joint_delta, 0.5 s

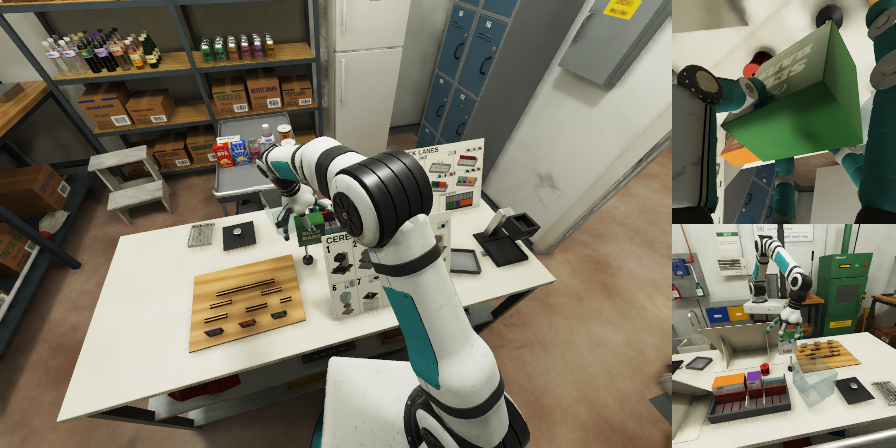R joints -38 38 82 -18 67 28, 572 311 224, 9 -28 -95, 95 30 0, 57, tips 0 -36 146, 89 -29 145, 21 30 146, -21 30 146, -89 -29 145. Torso joints 771. Base. Camera 20 194 854, 65 4 -76, 7 -100 0

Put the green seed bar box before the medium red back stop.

R579634291493548396485t500511496i500500500m497491497r503491497l500500500 B500500500
